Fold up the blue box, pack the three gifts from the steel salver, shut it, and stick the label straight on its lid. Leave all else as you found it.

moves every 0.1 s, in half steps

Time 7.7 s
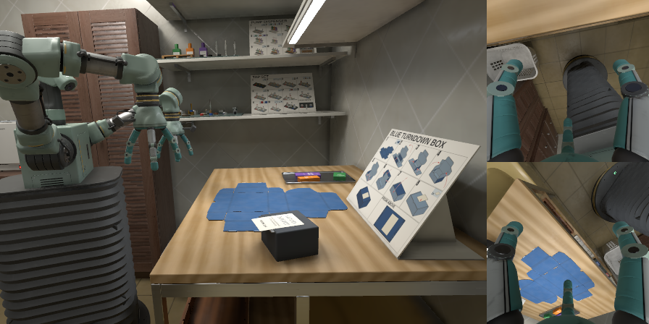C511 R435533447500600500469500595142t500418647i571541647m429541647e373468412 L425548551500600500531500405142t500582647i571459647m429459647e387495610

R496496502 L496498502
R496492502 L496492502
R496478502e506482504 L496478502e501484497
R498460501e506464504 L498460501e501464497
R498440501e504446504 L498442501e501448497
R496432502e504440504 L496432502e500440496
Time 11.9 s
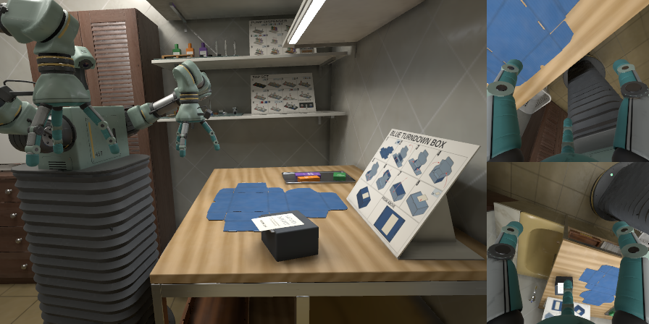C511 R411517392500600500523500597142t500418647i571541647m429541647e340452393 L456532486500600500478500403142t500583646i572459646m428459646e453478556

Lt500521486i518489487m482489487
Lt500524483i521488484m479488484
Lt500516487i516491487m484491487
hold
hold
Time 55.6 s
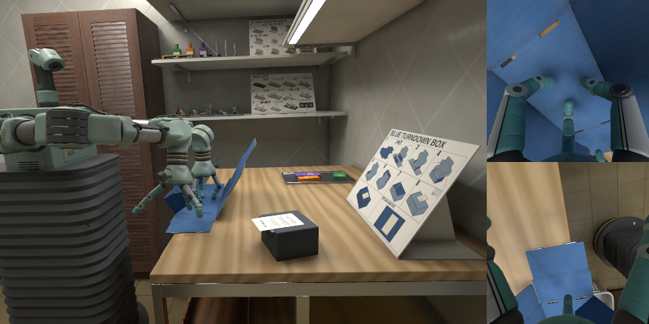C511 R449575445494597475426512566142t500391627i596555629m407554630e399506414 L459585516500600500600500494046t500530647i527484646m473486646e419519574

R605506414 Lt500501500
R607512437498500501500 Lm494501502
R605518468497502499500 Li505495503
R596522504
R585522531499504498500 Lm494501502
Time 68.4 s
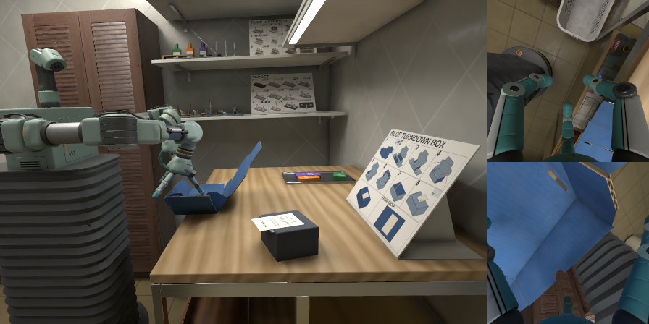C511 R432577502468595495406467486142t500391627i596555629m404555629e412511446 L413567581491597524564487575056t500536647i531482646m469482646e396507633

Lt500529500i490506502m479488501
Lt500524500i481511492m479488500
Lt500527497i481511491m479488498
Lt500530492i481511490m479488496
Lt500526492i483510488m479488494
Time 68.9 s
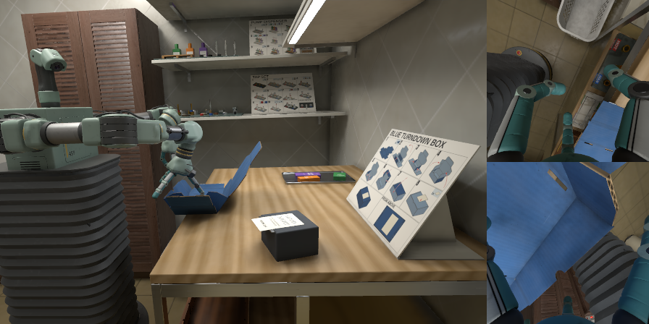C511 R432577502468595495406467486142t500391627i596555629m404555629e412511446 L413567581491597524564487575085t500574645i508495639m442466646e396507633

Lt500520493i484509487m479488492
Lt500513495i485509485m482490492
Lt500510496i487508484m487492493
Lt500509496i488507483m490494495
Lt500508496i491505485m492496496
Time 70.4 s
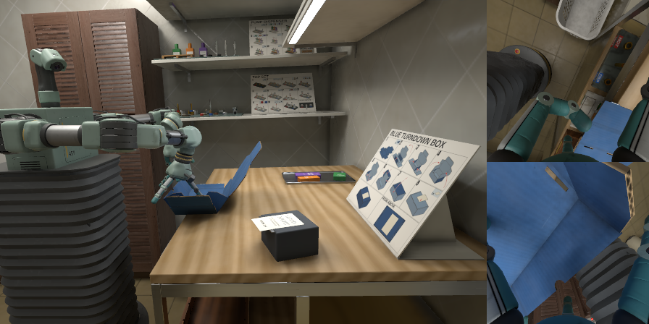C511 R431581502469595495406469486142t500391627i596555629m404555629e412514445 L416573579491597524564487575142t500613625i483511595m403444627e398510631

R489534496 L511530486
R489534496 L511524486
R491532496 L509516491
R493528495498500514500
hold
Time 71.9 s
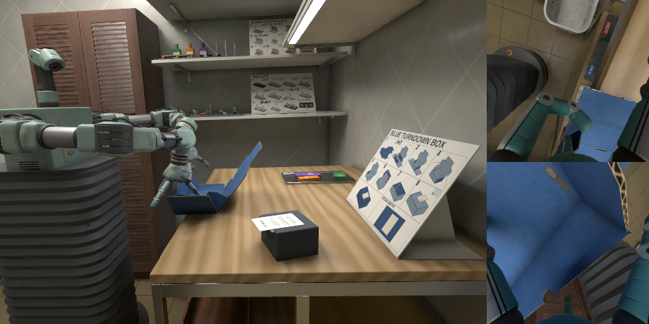C511 R430583502476597497404476486142t500391627i596555629m404555629e411516442 L434576576493597525572488568142t500612626i483511595m404444628e404510623

L566476453501524497500m497500498
L561484443501532497500m496500497
L557492436500540500500m499502499
L554500433500552500500m498501498
L548508431500562500500m498499497
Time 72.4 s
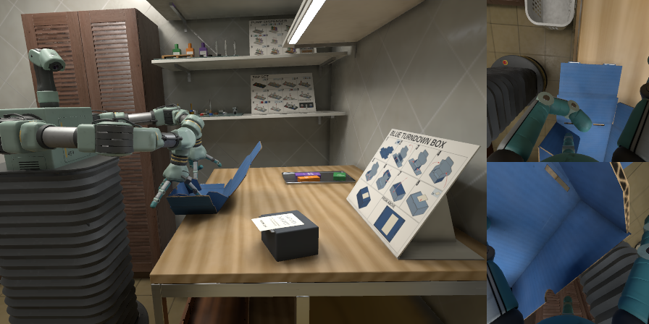C511 R430583502476597497404476486142t500391627i596555629m404555629e411516442 L447574564500597526588488547142t500612626i483511595m405447631e411507610

L534518429499568498500m496496494
L521524431499568498500m496494493
L510520448499548498500m496493493
L504512471500528500500m497493494
hold
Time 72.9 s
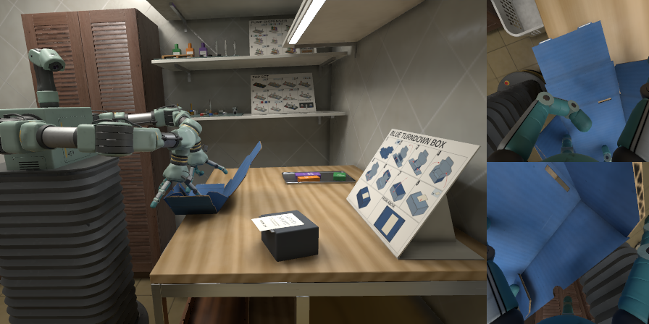C511 R430583502476597498404476486142t500391627i596555629m404555629e411516442 L451577553509597524598487513142t500612626i483511595m404442628e415507601

L497498504500498500500m497498496
L490486534500468500500m497502498
L481476565500436500500m496505498
L468474592500416500500m494505497
L466480602500416500500m493503496
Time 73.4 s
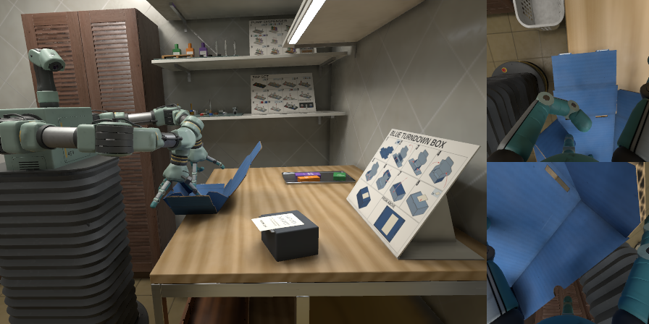C511 R430583502476597498404476486142t500391627i596555629m404555629e411516442 L447574563502597526589487543142t500612626i483511595m402448628e413507607

L502492602500440500500m497497496
L551500597m501496498
L594506594m503497501
Rt500502501 L613510587
L622516569500500500500m501499500
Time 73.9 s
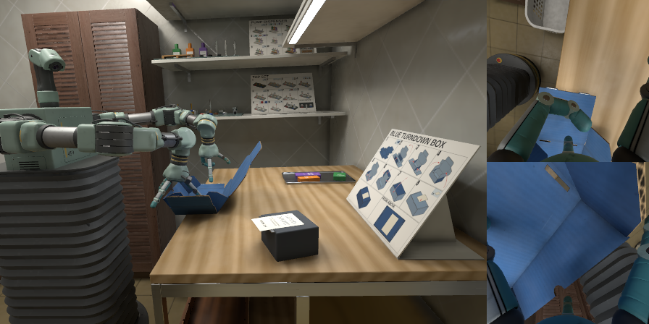C511 R430583502476597498404476486142t500391627i596555629m404555629e411516442 L460575583496597525579488560142t500612626i483511595m402444626e409507614

L622526542497498499500
Rt500501501 L613532506496496497500
L600536472496496497500
L568528448496496497500m499499499
L526514436
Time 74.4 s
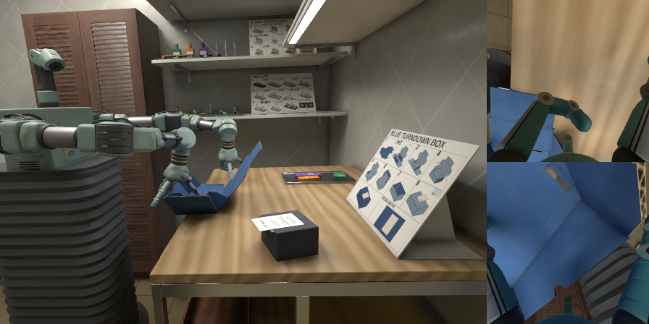C511 R430583502476597498404476486142t500391627i596555629m404555629e411516442 L480581582495597522577490563142t500612626i483511595m403444627e417514595

L483494444501498497500
L449480465502496499500
L432468480504494500500
L428464480505492502500
L430464468505490502500m500499500e492480529
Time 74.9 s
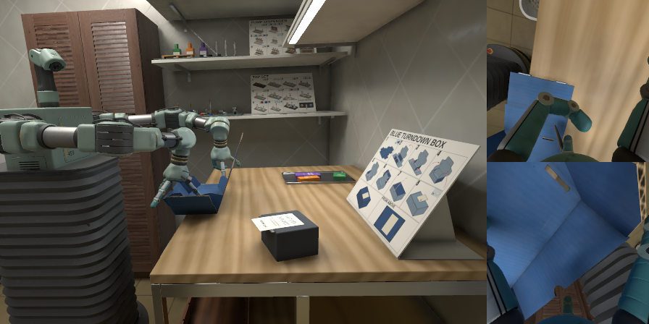C511 R430583502476597497404476486142t500391627i596555629m404555629e411516442 L470577575495597524574487566142t500612626i483511595m403444627e415510599

L438468453503488501500m501499500
L445476440501486502500m502499501
L452488430501480502500m503500502
L460496424499474503500m503500501
L469506420498468501500m502499500
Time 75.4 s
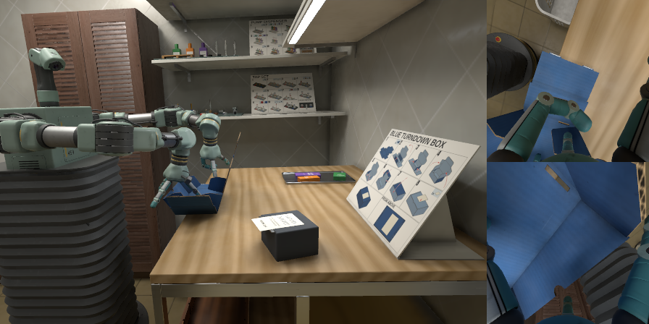C511 R430583502476597497404476486142t500391627i596555629m404555629e411516442 L459573563491597524564487575142t500612626i483511595m408446632e415508599

L482514420498464501500m499498498
L496524421500462500500m494496494
L505524435500468500500
L506518459m493498494
Lm494499495
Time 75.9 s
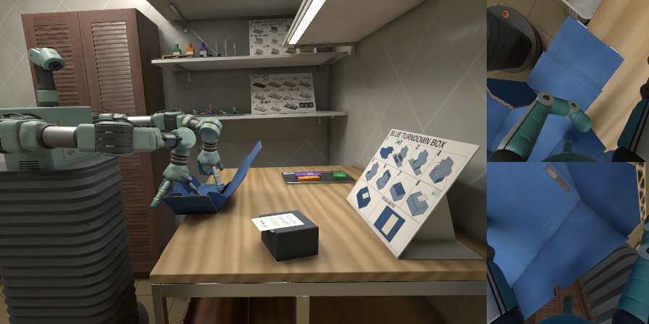C511 R430583502476597498404476486142t500391627i596555629m404555629e411516442 L458577550486597522547487587142t500612626i483511595m404444628e418513588

L501502497500498500500m493499495
L498492519500508500500m494499494
L495480547500522500500m495498495
L501472578500538500500m497498496
L513474597500546500500m498497497
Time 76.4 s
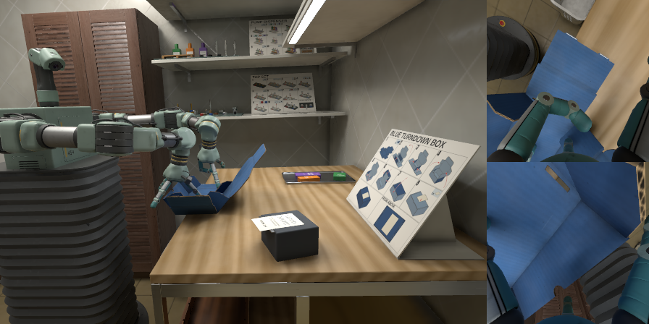C511 R430583502476597498404476486142t500391627i596555629m404555629e411516442 L458574557489597523557487581142t500612626i483511595m399443624e417511593

L524486602493554499500m503498501
L528500605482562500500m503500502
L527510603470572499500
L522516601462578499500m500501500
Rt500501502 L515520580459582498500
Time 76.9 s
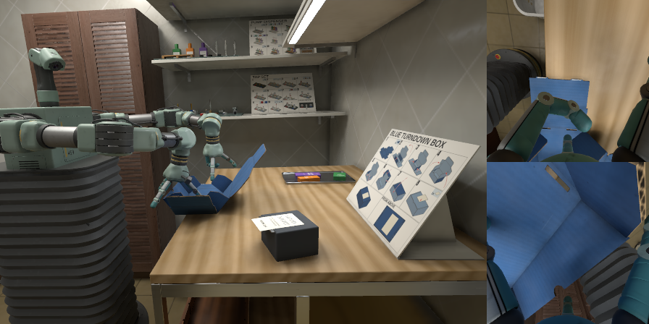C511 R430583502476597498404476486142t500391627i596555629m404555629e411516442 L463575578498599510588497547142t500612626i483511595m404444628e410510612

L508520543461584497500
L501520502463586498500
L498520470468588498500
L497518463474574497500m498499498
L497510472483548497500
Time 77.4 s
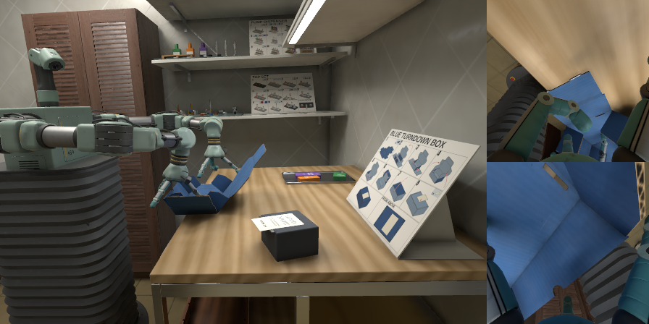C511 R430583502476597497404476486142t500390626i596555629m404555629e411516442 L464579577498599487600501491142t500612626i483511595m404444628e405515621

Rt500503503 L498504487
hold
Rt500504503
hold
hold
hold
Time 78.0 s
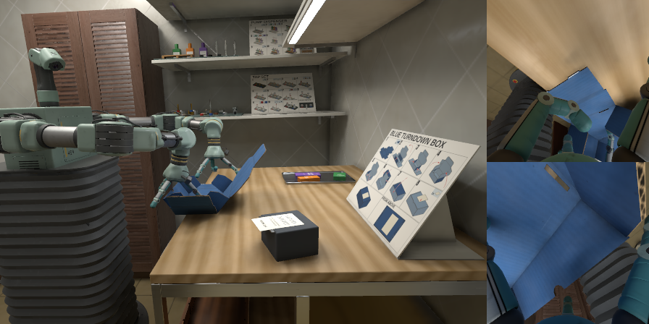C511 R430583502476597497404476486142t500391627i596555629m404555629e411516442 L463580576498599484599500486142t500612626i483511595m404444628e405516622

L502500499
Rt500504503
hold
L501500497
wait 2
L497506481491528500500
L496512464482556500500
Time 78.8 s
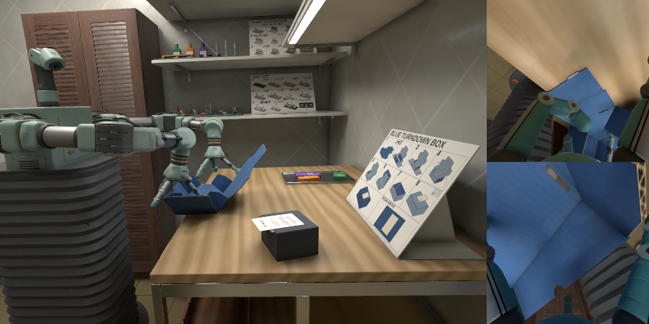C511 R430583502476597497404476486142t500391627i596555629m404555629e411516442 L464580576497599484599500484142t500612626i483511595m404444628e405516621

L493520450474580497500
L495520449472582498500
L496514462479560497500
L498506479488534499500
hold
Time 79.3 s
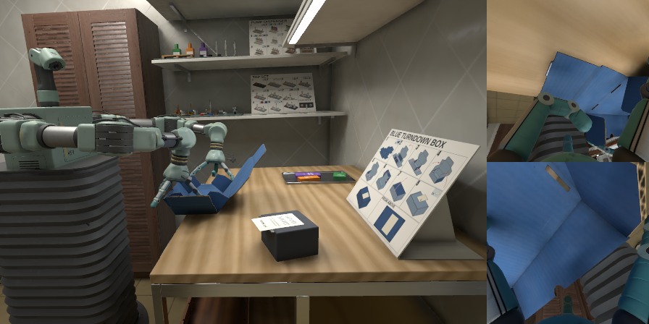C511 R430583502476597498404476486142t500391627i596555629m404555629e411516442 L462584567488595472581493441142t500612626i483511595m404444628e408519616

hold
Rt500503503
hold
L504508487500502500500
L512524465499506503500
L519534444498512505500
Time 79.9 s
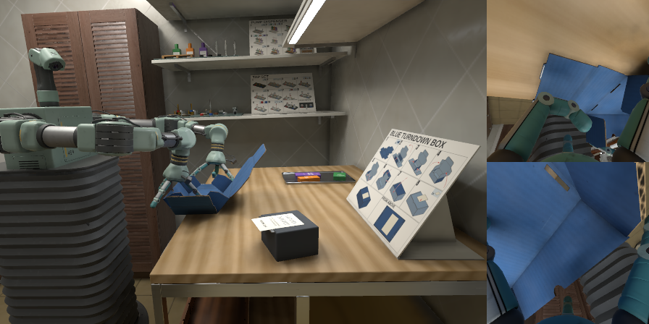C511 R430583502476597497404476486142t500391627i596555629m404555629e411516442 L463586564487595472579493439142t500612626i483511595m404444628e409520614

L521534436500516504500
L511526441498514496500
L490516453494506483500
L470512466487496470500
L454510476486486462500
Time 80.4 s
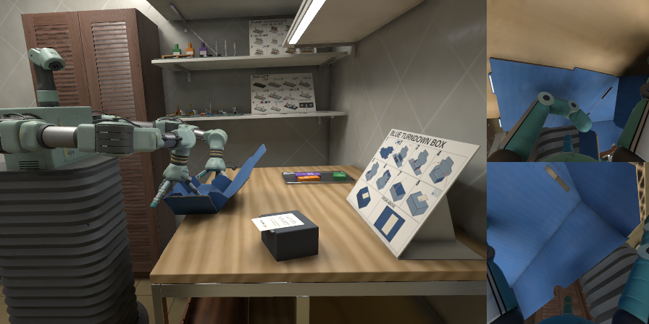C511 R430583502476597498404476486142t500391627i596555629m404555629e411516442 L463591554493595469575485435142t500612626i483511595m404444628e411524609

L453504477483478466500
L458500470481470480500
L472494467472472498500
Rt500504503 L488488468461482515500
L498484474450494521500
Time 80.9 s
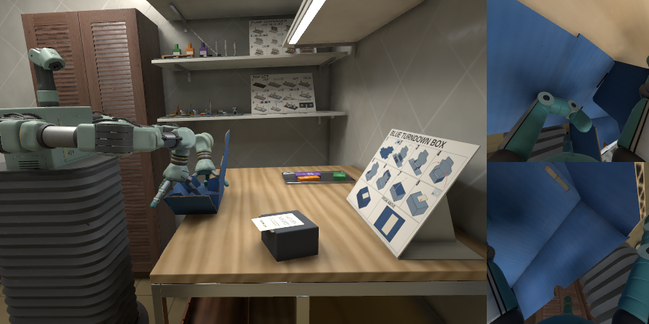C511 R430583502476597498404476486142t500391627i596555629m404555629e411516442 L457590548506588453583470453142t500611627i483511595m404443628e402531623

L503484479445500521500
L502488481445502516500m496501497
L502494481451502509500m495502497
R493514495 L500500487462500505500m494503497
R497498495 L500504491479500502500i500499501
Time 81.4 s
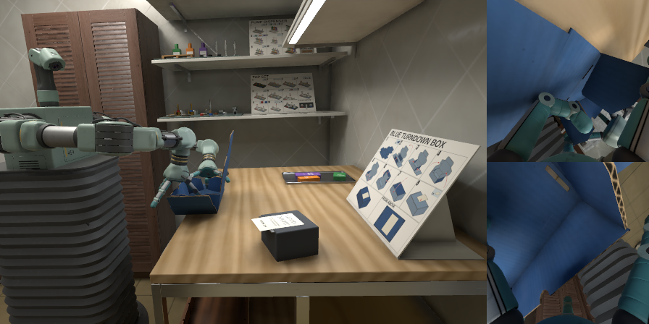C511 R430583502476597497404476486142t500391627i596555629m404555629e411516442 L457587544499568426585462464142t500611626i482511594m400444625e399541624

R500480496 Li500498503m497502498
R503464496 L498508492496500502500i501497504m501501501
R501442497 Li503497506m503498501
R496422500t500501501 Li504499506m506496503
R485404501t500498498
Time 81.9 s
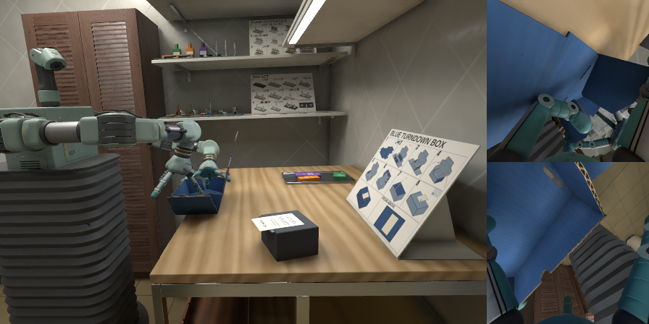C511 R431574502469595496406468487142t500394629i596555629m404555629e412511444 L458587544499566425586462465142t500612626i481510595m403442627e398542624

R478396500t500497498 Li502501501m500501500
R467400487497510499500t500497498 L494510496i503501501m498503500
R455418464496532496500 Li503501500m497505499
R447446439493556490500 Li504501502m496505499
R441478418489576487500e459520382 Li505500504
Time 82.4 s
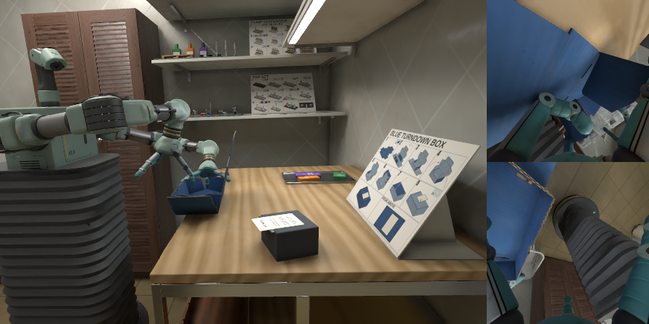C511 R423557497471596499404471505142t500391627i596555629m404555629e409500436 L457587544499566425586462465142t500612626i482511593m402447628e398542624

R440502407487588484500e451542375 Li505499506m496501497
R440516403487594484500e441550373
R440518403487596482500
R440518403487596482500
R438520403486596485500
